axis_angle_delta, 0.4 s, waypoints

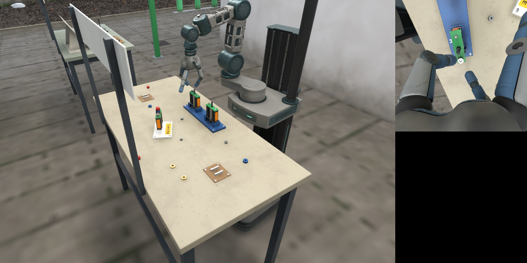R 324 -206 157, 0 0 -100, 47 -88 0, 31, tips 0 -25 158, 123 0 139, 0 25 157, -122 0 140. Base. Camera 1042 828 732, -48 -66 -58, -80 60 -2

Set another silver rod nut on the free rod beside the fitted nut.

position: 3.5 1.8 0.0; rotation: 0.00 -0.01 1.00 9.9; gripper: 3.2; thumb: 0.0 0.0 0.0; index: 0.2 0.0 -0.2; middle: 0.0 0.0 0.0; ring: -0.1 0.0 -0.1
